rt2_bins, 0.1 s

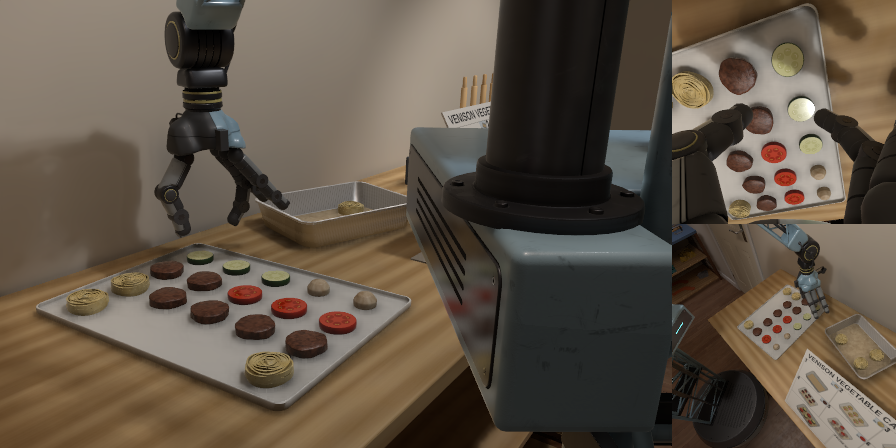R 631 490 95, 1 -1 -100, 61 -80 1, 68, tips 0 -47 176, 30 123 158, 0 44 178, -30 123 158. Camera -340 304 398, 95 -2 -31, -2 -100 2

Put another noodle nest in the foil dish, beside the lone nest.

0 115 141 126 127 127 117 141 128 128 128 128 128 128 128 128 128 128 128 128
